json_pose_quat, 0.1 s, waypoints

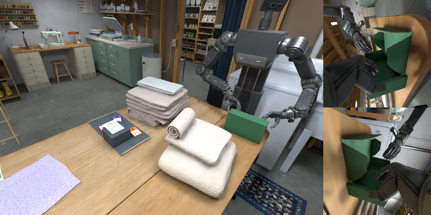R 336 49 92, 82 18 -54, -15 98 9, 32, tips 13 18 104, 18 62 105, 4 62 105, -11 64 102, -23 65 92. L 318 265 91, 84 -6 -54, 1 99 -10, 32, tips 13 -18 105, 17 -62 106, 4 -63 106, -10 -64 102, -23 -66 92. Base. Camera 1342 330 654, -63 -59 -51, -70 71 3
{"right": {"position": [0.336, 0.049, 0.092], "rotation": [0.475, -0.047, 0.875, 0.077], "gripper": 0.032, "thumb": [0.013, 0.018, 0.104], "index": [0.018, 0.062, 0.105], "middle": [0.004, 0.062, 0.105], "ring": [-0.011, 0.064, 0.102], "little": [-0.023, 0.065, 0.092]}, "left": {"position": [0.318, 0.265, 0.091], "rotation": [0.477, -0.019, 0.877, -0.046], "gripper": 0.032, "thumb": [0.013, -0.018, 0.105], "index": [0.017, -0.062, 0.106], "middle": [0.004, -0.063, 0.106], "ring": [-0.010, -0.064, 0.102], "little": [-0.023, -0.066, 0.092]}, "base": [0.000, 0.000, 0.000]}

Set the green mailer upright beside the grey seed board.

{"right": {"position": [0.372, 0.060, 0.066], "rotation": [0.500, -0.061, 0.860, 0.078], "gripper": 0.035, "thumb": [0.012, 0.015, 0.105], "index": [0.018, 0.063, 0.105], "middle": [0.004, 0.063, 0.105], "ring": [-0.011, 0.063, 0.102]}, "left": {"position": [0.354, 0.267, 0.066], "rotation": [0.506, -0.003, 0.862, -0.045], "gripper": 0.035, "thumb": [0.012, -0.015, 0.105], "index": [0.017, -0.063, 0.106]}, "base": [0.000, 0.000, -0.001]}
